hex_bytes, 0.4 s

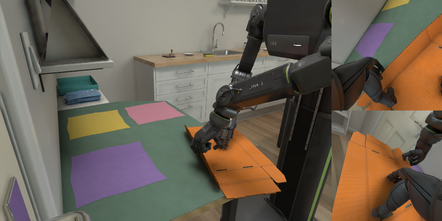R 242 422 727, -2 100 -2, -51 -2 -86, 81, tips 13 -7 103, 18 89 104, 3 90 105, -10 90 102, -24 88 86. L 135 392 604, 21 98 1, 97 -21 8, 27, tips 13 -12 90, 13 -67 92, 6 -37 63, -8 -33 56, -18 -33 50. Base. Camera 435, 0 37 93, 100 1 0

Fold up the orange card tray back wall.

8008008008008008002368008008008008008008008008008008008008008008007DE88380D800800800AA1800800800800800800800800800800800800800800800800800800
